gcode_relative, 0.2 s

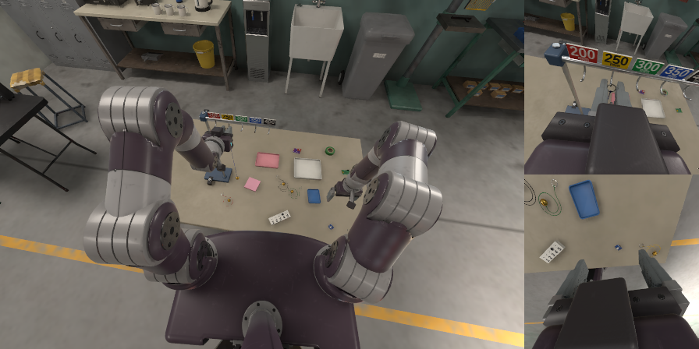R 388 -333 980, 0 0 -100, 0 -100 0, 94. L 525 174 1250, 92 -9 -39, -9 -100 1, 17. Base. Camera 10 3 1793, 51 3 -86, 6 -100 0

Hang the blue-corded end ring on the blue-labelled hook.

T2 G91 G1 X-10.0 Y-0.2 Z4.4 A0.0 B0.9 C0.0 S10.6
